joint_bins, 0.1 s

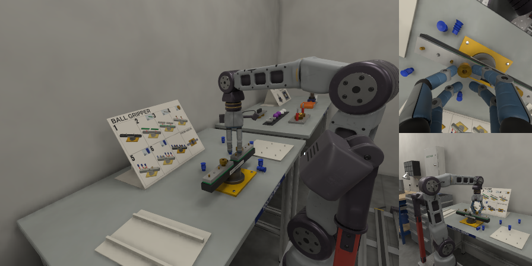R joints 14 -14 108 0 85 -132, 615 -76 113, 0 0 -100, -47 88 0, 25, tips 18 -22 146, 18 19 147, -18 14 146, -18 -14 146. Torso joints 113. Base. Camera 254 590 424, 59 -75 -30, -80 -60 -8

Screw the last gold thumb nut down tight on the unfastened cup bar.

130 128 128 128 128 169 11 128 136 123 128 116 120 128 117 121 128 139 121 128 128 128 128
